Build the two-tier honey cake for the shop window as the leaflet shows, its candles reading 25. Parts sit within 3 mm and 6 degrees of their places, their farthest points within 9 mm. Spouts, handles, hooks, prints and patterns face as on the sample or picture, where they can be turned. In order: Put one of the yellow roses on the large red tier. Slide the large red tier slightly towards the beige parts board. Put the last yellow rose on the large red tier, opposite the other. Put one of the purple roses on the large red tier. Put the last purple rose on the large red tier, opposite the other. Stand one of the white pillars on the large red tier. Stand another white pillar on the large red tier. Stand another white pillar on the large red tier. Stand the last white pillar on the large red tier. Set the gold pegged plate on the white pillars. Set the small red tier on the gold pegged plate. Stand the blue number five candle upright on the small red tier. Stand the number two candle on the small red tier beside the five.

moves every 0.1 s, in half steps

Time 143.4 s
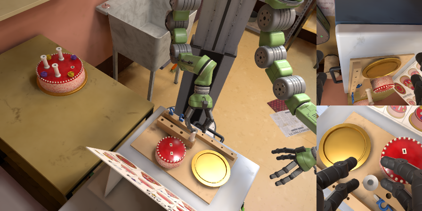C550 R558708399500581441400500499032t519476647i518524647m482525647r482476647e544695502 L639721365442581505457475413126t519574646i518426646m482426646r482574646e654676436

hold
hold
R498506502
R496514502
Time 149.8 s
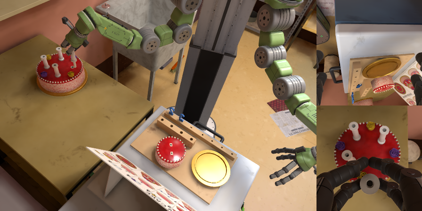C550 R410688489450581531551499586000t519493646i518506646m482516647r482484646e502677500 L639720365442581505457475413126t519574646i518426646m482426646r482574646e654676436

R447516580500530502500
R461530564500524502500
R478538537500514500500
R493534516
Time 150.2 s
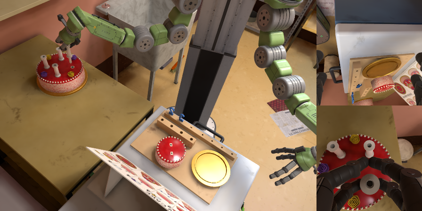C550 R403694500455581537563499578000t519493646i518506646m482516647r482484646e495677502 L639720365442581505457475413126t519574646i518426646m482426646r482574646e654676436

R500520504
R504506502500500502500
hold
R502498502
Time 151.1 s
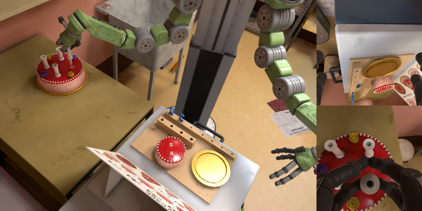C550 R403696500454581538563499578000t519493646i518506646m482516647r482484646e496679503 L639720365442581505457475413126t519574646i518426646m482426646r482574646e654676436

hold
hold
R502510502
R502522502502500498500
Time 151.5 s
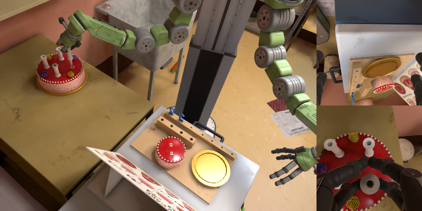C550 R403697500454581538563499578000t519493646i518506646m482516647r482484646e496680503 L639720365442581505457475413126t519574646i518426646m482426646r482574646e654676436

R502524502
R502520502
R502524502
R502530502
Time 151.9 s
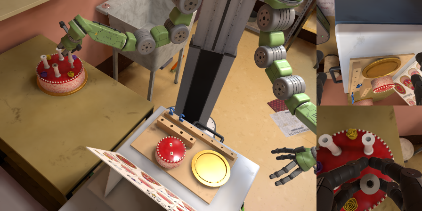C550 R403702500455580538563498578000t519493646i518506646m482516647r482485646e497682503 L639720365442581505457475413126t519574646i518426646m482426646r482574646e654676436

R502540502
R502550502
R500552502
R500552502
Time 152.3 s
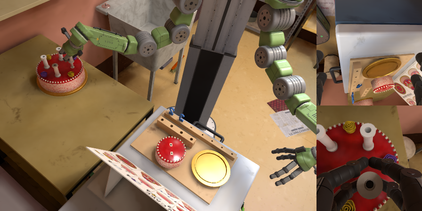C550 R404710500455581538563498578000t519493646i518506646m482516646r482484646e499685503 L639721365442581505457475413126t519574646i518426646m482426646r482574646e654676436

R500552502
R500552502
R502556502
R502556502
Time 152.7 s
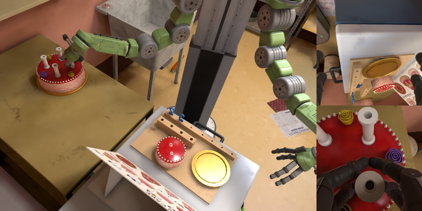C550 R404719500455580538563498578000t519493646i518506646m482516646r482485646e500689504 L640721365442581505457475413126t519574646i518426646m482426646r482574646e654676436

R500550502r500505499
R500544502
R502534502
hold
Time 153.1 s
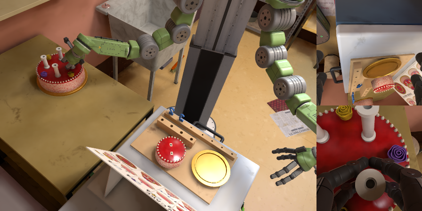C550 R403722500454580538563499578000t519493646i518506646m482517646r482485645e501691504 L640721366442581505458475413126t519574646i518426646m482426646r482574646e654676436

Rm500494499
hold
hold
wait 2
R502524504
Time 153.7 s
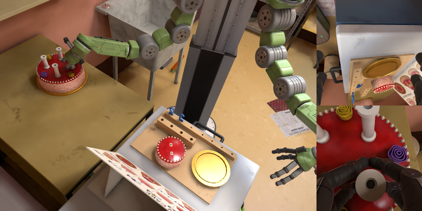C550 R403722500454580538563499578000t519493646i518506646m482517646r482485645e501691504 L640721365442581505457475413126t519574646i518426646m482426646r482574646e654676436

R502516504
R502508502t500497500i500502500m500497500r500501500
R502502502t500488501i500512501m500503501r500495501
Rt500483501i500518501m500507501r500490501
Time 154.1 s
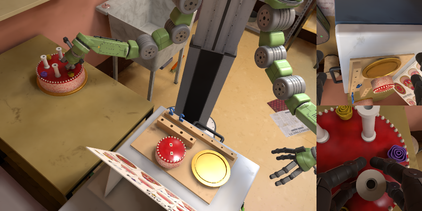C550 R403722500455581538563498578010t519486647i518512646m482518646r482483646e501690504 L639720365442581505457475413126t519574646i518426646m482426646r482574646e654676436

Ri500516501m500508500r500490501
Rm500508500r500490501
Rm500506500r500492501
Rm500502500r500492501
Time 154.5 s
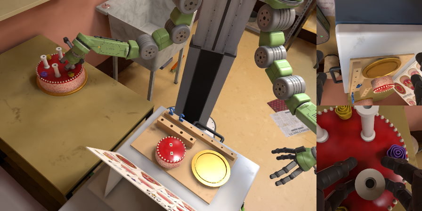C550 R404722500455581538563498578033t519476647i518524647m482527647r482476646e501691504 L640720365442581505457475413126t519574646i518426646m482426646r482574646e654676436

Rm500499500
R500498502
R500486502
R500468502r500497501
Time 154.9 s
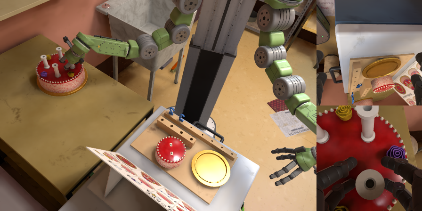C550 R404720500455581538563498578033t519475647i518525647m482525646r482471647e501690504 L639720365442581505457475413126t519574646i518426646m482426646r482574646e654676436

R500440502r500502500
R504420500t500497500i500503500m500502500r500501500
R517412485498494502500t500491500i500509500m500508500r500496500
R535422466496484502500t500486500i500514500m500513500r500489500
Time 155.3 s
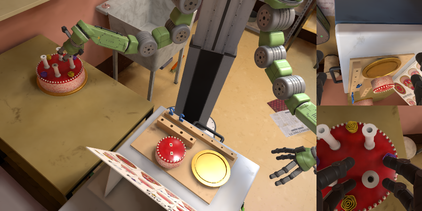C550 R406705498453581536560500580044t519470647i518530647m482529647r482470647e500685503 L639720365442581505457475413126t519574646i518426646m482426646r482574646e654676436

R558454443494476504500t500483500i500517500m500517500r500484500
R575490429494470504500t500483500i500518500m500518500r500482500
R583510420494466504500t500482500i500519500m500519500r500482500
R585512420492464504500t500482500i500519500m500519500r500482500
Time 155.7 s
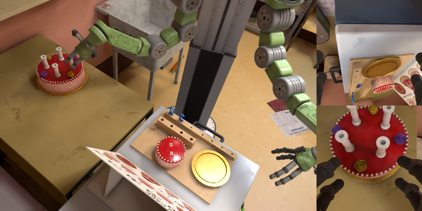C550 R420702482444580521541505591087t519448647i518551647m482551647r482449647e512688504 L639720365442581505457475413126t519574646i518426646m482426646r482574646e654676436

R585512422492464502500t500481499i500519499m500519499r500481499
R583514424494464500500t500483499i500518499m500519499r500481499
R585514424494462498500t500488499i500514499m500514499r500486499
R585514424494462498500t500493500m500508500
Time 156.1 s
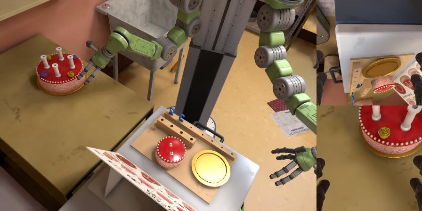C550 R436704468440580505520509598126t519429646i518571646m482571646r482429646e524693507 L639720365442581505457475413126t519574646i518426646m482426646r482574646e654676436

R587514424496462496500i500503500
R587514424496464496500
R587514426496464494500
R587514428498462494500
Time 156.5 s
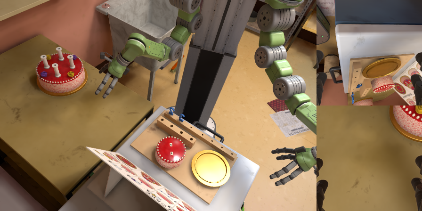C550 R456707450443581485491511599126t519426647i518574646m482574646r482426646e532695511 L640721365442581505457475413126t519574646i518426646m482426646r482574646e654676436

R589514430498462492500
R591514430498462492500
R591514430500462492500
R591514430502462492500
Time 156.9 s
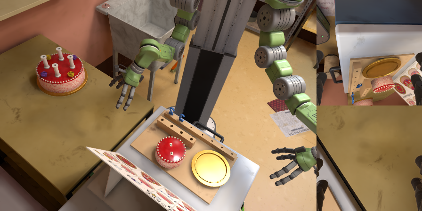C550 R475709435453583472465512593126t519426647i518574646m482574647r482426646e536696512 L640720365442581505457475413126t519574646i518426646m482426646r482574646e654676436

R591512432504462490500
R593512432504462490500
R593512434506462490500
R593512436506462492500
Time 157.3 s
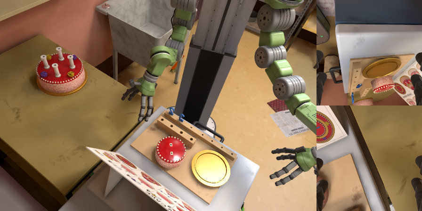C550 R495711421466587464443511581126t519426647i518574646m482574647r482426646e536695508 L640721365442581505457475413126t519574646i518426646m482426646r482574646e654676436

R593512436508462492500
R595512436510462492500
R597512438510462490500
R597512438512462491500
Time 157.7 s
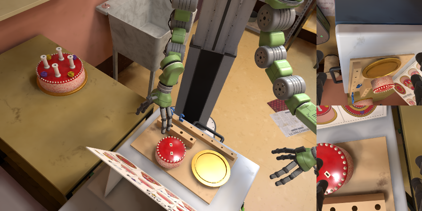C550 R515714407481591464424509564126t519426647i518574646m482574647r482426646e537693499 L640721365442581505457475413126t519574646i518426646m482426646r482574646e654676436

R597512440514464493500
R597510440514464493500
R598510442514464493500
R600510444516462495500
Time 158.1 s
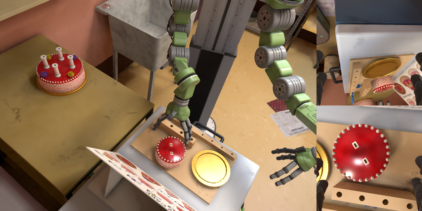C550 R533716396491595470412506547126t519426647i518574646m482574647r482426646e540688486 L640721365442581505457475413126t519574646i518426646m482426646r482574646e654676436

R600510446518464495500
R598510446518464497500
R600512446518464497500
R600514448520466499500
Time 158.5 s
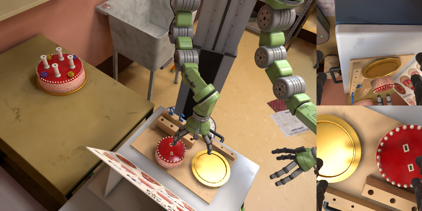C550 R557719384499599484402502520126t519426647i518574646m482574647r482426646e546679470 L640721365442581505457475413126t519574646i518426646m482426646r482574646e654676436

R600516450520466499500
R596520454520468499500
R582532460516472499500
R563544471512478499500
